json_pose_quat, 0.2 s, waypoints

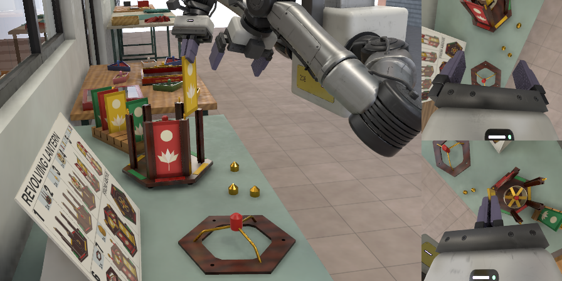R 455 -13 339, 36 42 -84, 76 -65 0, 3. L 402 194 350, 23 -54 -81, -97 -4 -24, 94. Base. Camera 768 1149 548, -28 -90 -35, -95 31 -3
{"right": {"position": [0.455, -0.013, 0.339], "rotation": [0.120, -0.869, -0.403, -0.260], "gripper": 0.003}, "left": {"position": [0.402, 0.194, 0.350], "rotation": [0.111, 0.661, -0.684, 0.286], "gripper": 0.094}, "base": [0.000, 0.000, 0.000]}

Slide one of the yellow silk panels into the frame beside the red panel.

{"right": {"position": [0.455, -0.013, 0.334], "rotation": [0.121, -0.869, -0.404, -0.259], "gripper": 0.000}}
